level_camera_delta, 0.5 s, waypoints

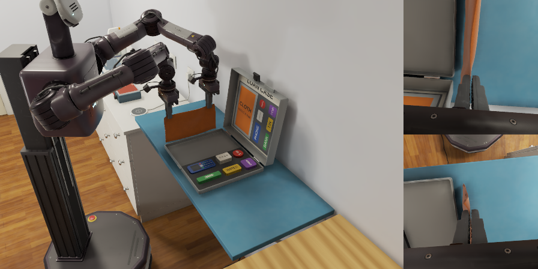R -142 747 1276, 0 100 0, -46 0 89, 2. L 31 746 1365, 0 100 0, -46 0 89, 2. Base. Camera 1700, 0 55 83, 100 0 0

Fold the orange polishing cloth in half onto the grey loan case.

R496499504499500500502 L497499504499500500503 B514477502
